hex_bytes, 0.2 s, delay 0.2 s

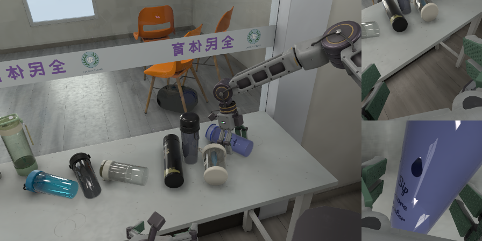R 180 728 936, 17 97 -18, 66 3 75, 101. L -53 576 429, 24 54 81, 97 -14 -19, 112. Camera 751, -2 54 84, 100 4 0

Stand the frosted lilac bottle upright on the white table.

7FA8027FF8008008008EF8017FD803800800800000
